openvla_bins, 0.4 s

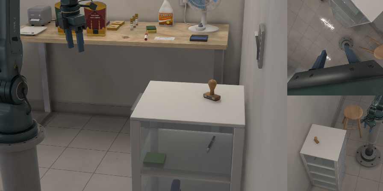R -244 -176 1630, 7 90 43, 65 28 -71, 58. Camera 849, -1 -93 -36

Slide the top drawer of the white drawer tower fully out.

170 192 121 154 97 89 121
